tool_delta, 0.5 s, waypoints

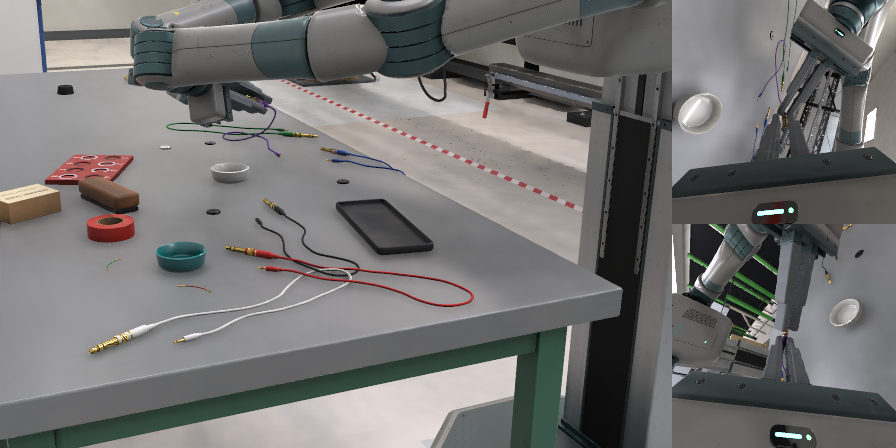R -122 283 1481, 78 32 -53, -46 87 -16, 7. L -130 272 1445, 40 37 84, -15 -88 46, 14. Base. Camera 387, 0 32 95, 100 -1 0

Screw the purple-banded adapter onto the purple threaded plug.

R500500499500500500493 L500500500502500357500 B500500500
